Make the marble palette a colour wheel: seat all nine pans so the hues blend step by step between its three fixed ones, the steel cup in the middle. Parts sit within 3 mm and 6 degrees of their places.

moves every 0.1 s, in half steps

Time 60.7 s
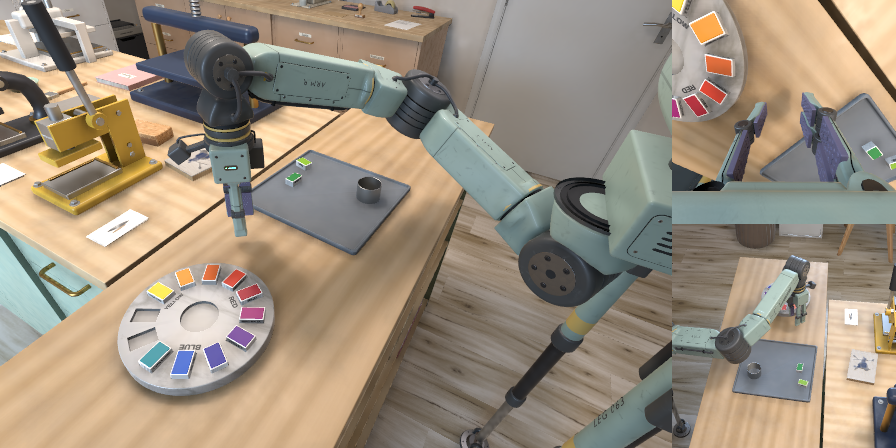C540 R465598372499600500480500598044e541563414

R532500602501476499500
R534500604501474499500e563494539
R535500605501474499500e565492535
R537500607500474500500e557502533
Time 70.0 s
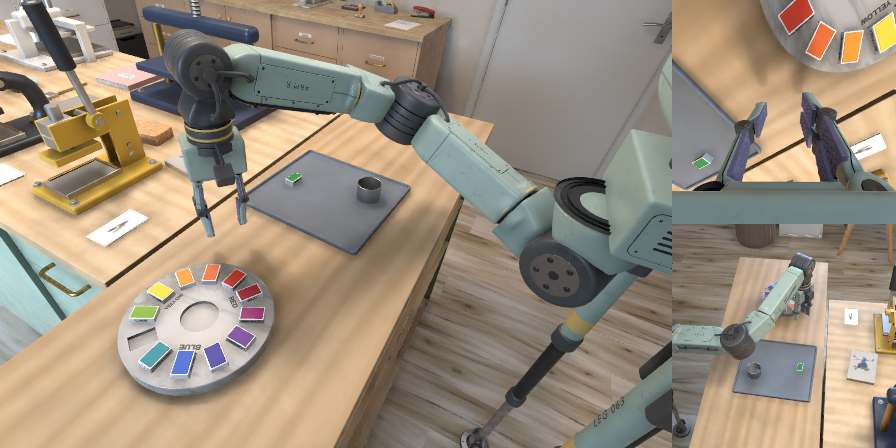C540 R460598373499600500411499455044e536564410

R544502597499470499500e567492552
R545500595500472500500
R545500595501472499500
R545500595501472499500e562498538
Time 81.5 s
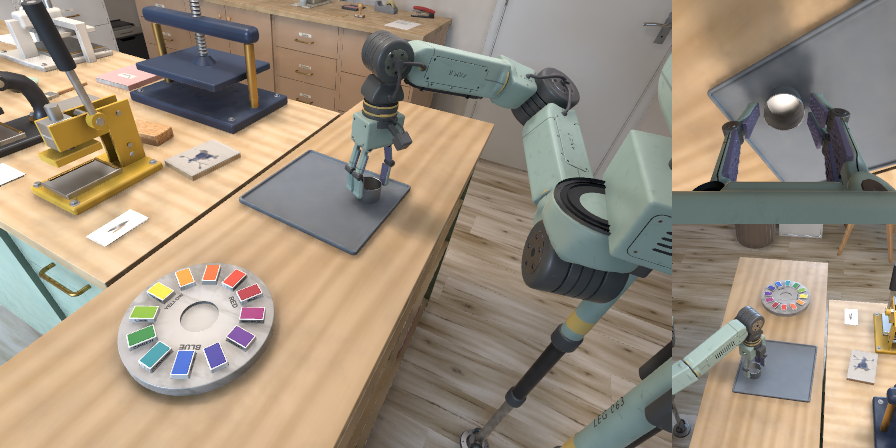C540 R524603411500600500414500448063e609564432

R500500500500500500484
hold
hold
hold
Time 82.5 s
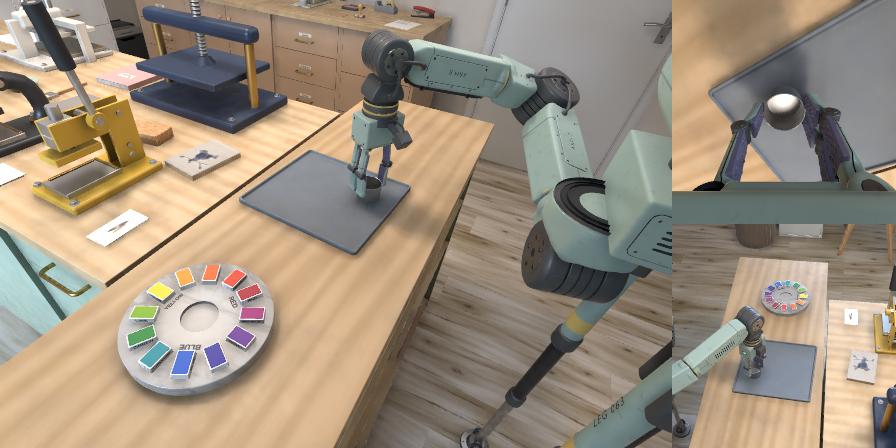C540 R524602411500600500414500449049e609563432

R483460477
R462472456
R444484434e434462489
R438494421
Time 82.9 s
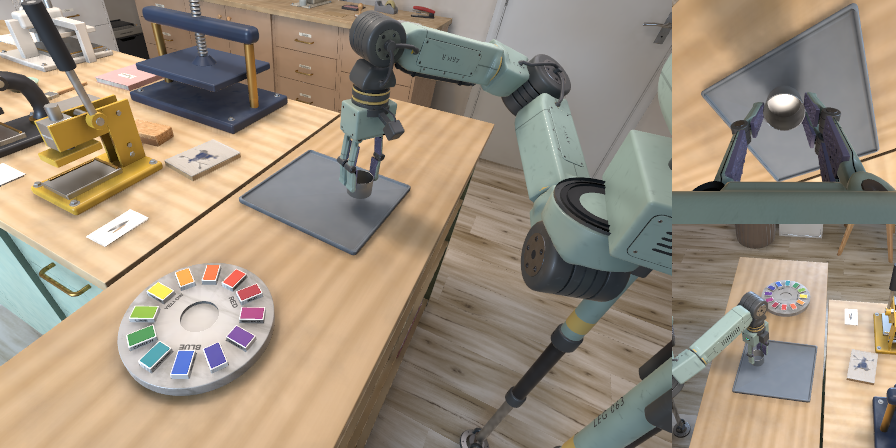C540 R518595404500600500414500448049e599557430

R436496417
R433498417
R433500417e397502486
R433502417e397508483
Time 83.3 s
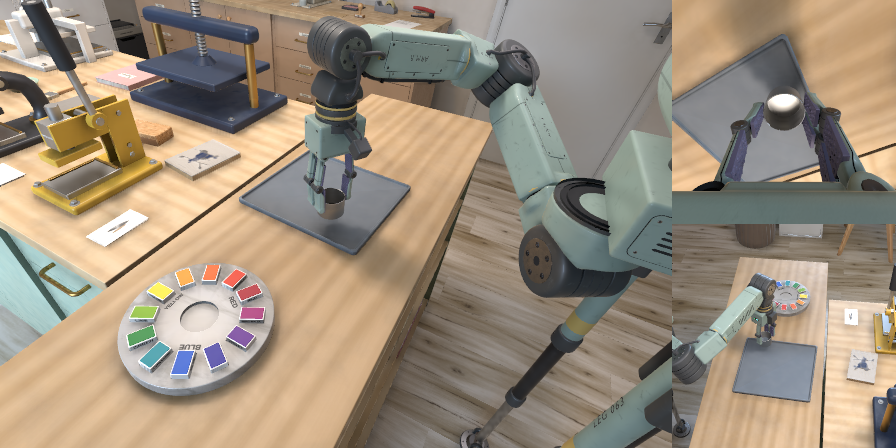C540 R502595384501600500414501449049e579552427

R431502417e400500472
R431500414e394510466
R433500417e400514460
R433500417e409502449
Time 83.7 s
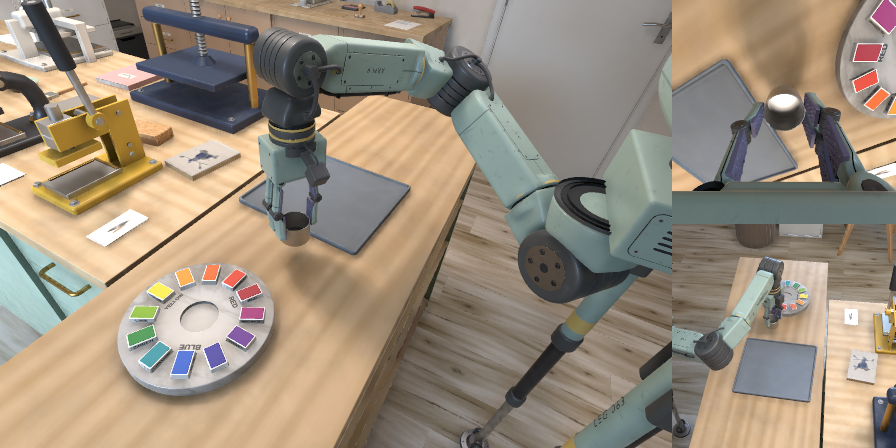C540 R487595366501600500414501449049e556554420

R433498417
R433500417
R433500417
R432500416
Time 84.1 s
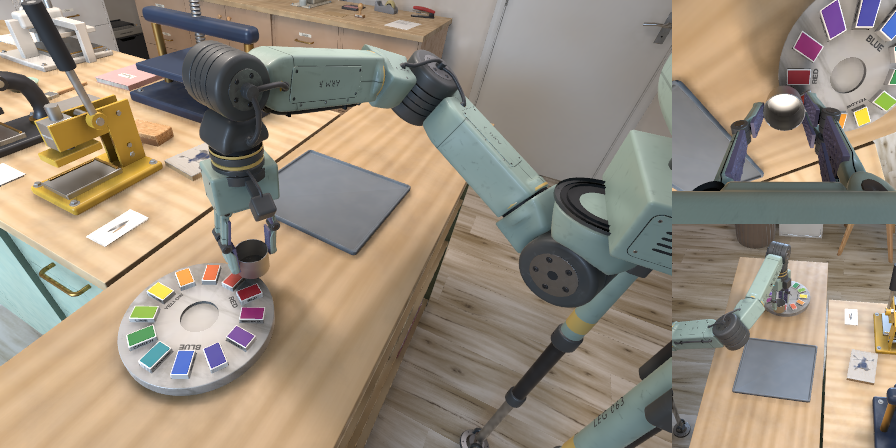C540 R474595350501600500414501449049e538553405

R436502423
R442504431
R454508447
R469510466
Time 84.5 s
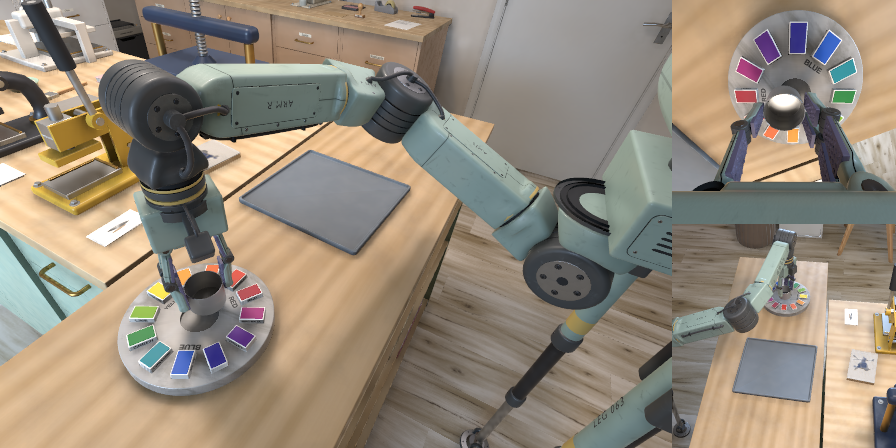C540 R459596332501600500414501448049e525554391

R485506484
hold
hold
R501500501
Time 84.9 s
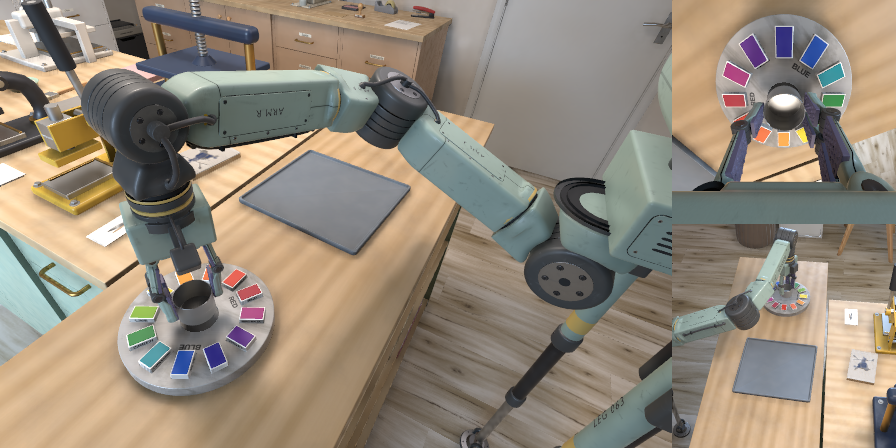C540 R457597330500600500414500448049e524555389

hold
R500508500
R500516500
R501518501
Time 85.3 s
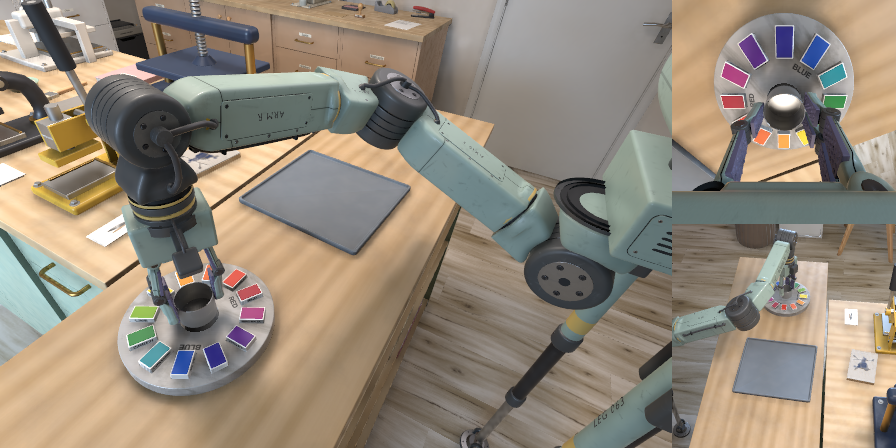C540 R457599330500600500414500448049e523555389

R501514501
R500512500
R500510500
hold
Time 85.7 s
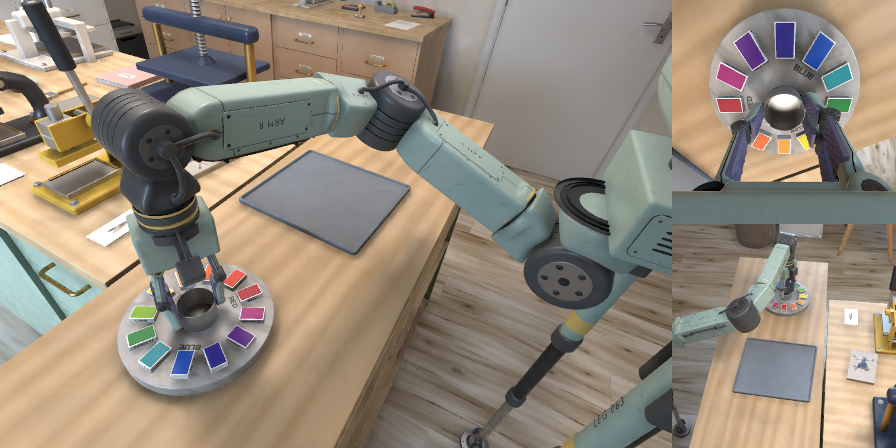C540 R458601330500600500414500449049e523557390

hold
R500502500500500500514
hold
hold
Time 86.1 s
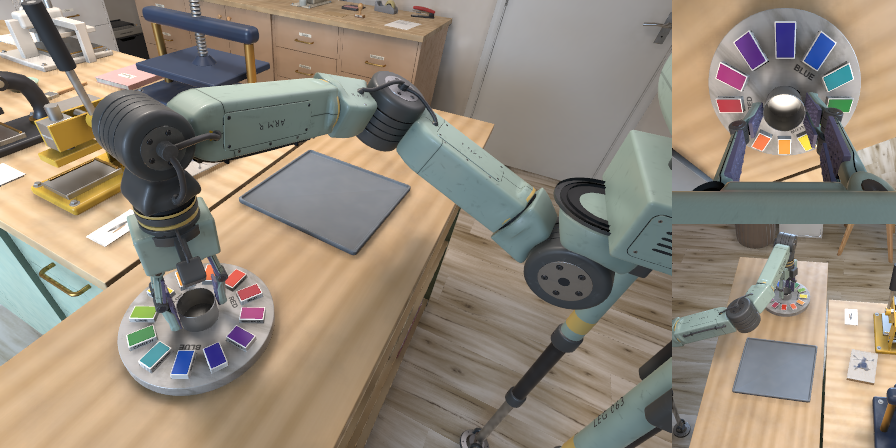C540 R458602330500600500414500449053e523557390

hold
hold
hold
R500496500
R500478500
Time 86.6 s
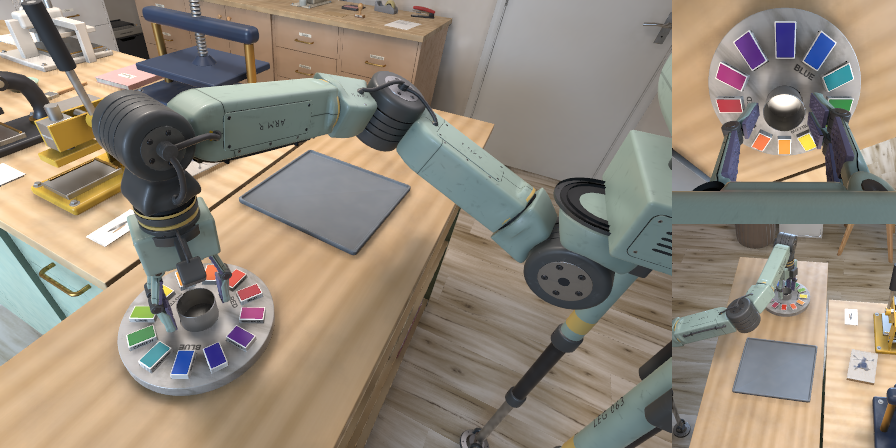C540 R458601330500600500414500449063e523557390

R500456500
R506436500
R513424502500500500533
R524422505
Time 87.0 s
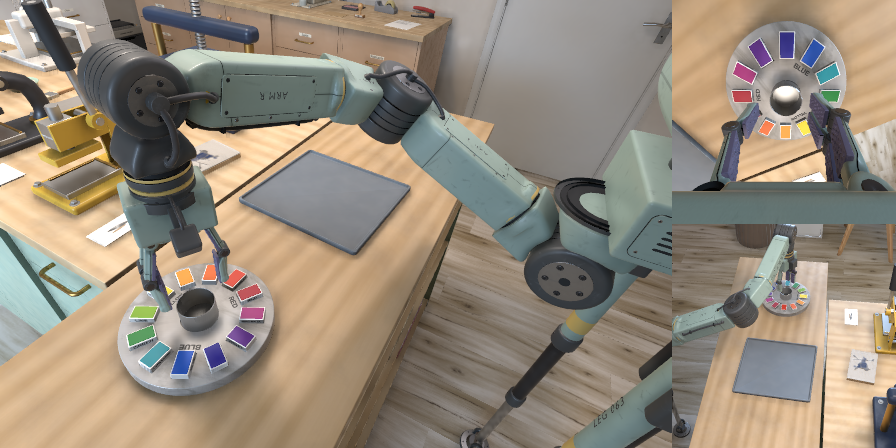C540 R458591330500600500414500448063e525551388

R537424503
R545438506
R549452508e517490517
R544468508e512498519
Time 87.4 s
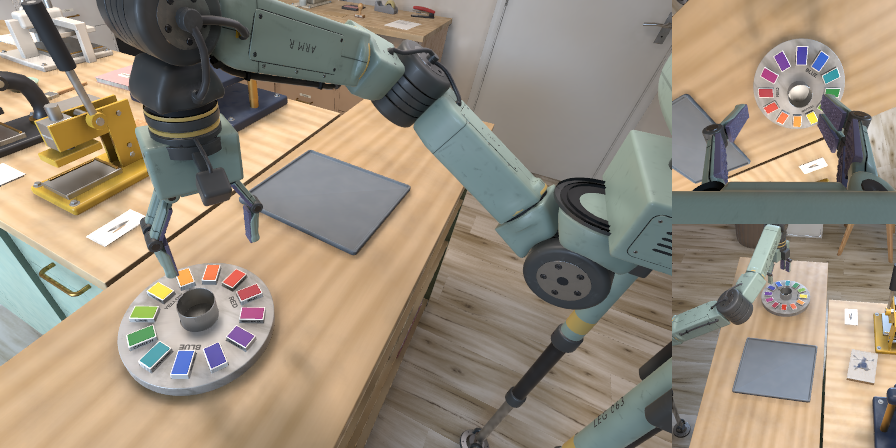C540 R467575331499600500414499448089e530546390

R532484505e511498514
R518494502501500499500e507498507
hold
R500500500
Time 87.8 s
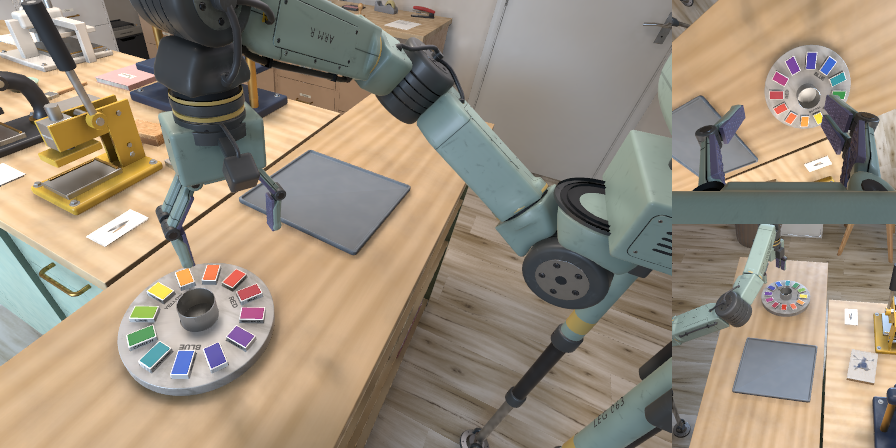C540 R473572332500600500414500448096e532545392

hold
hold
hold
hold
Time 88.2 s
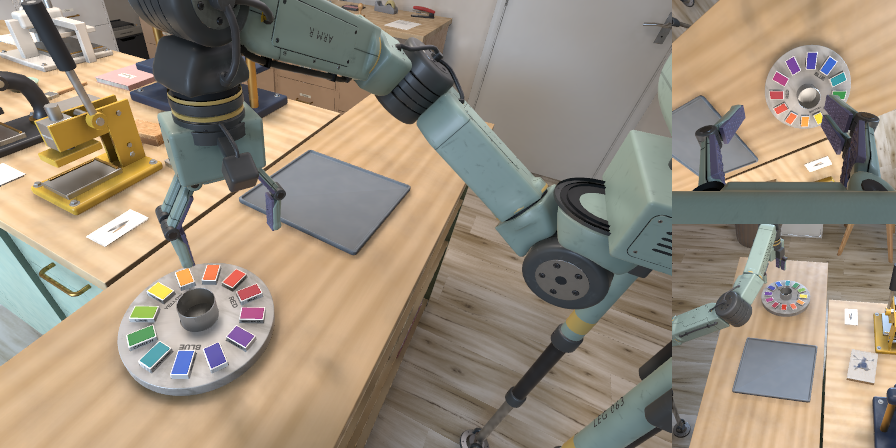C540 R473572332500600500414500448096e532545391

hold
hold
hold
hold
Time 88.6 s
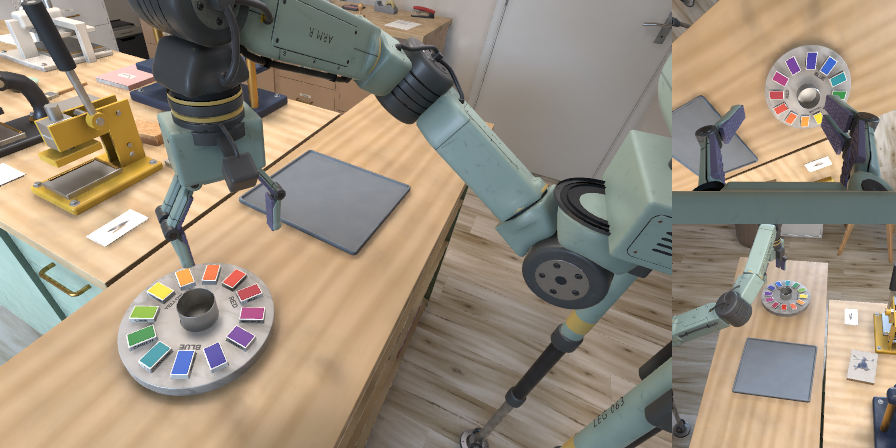C540 R473572332500600500414500448096e532545391

done
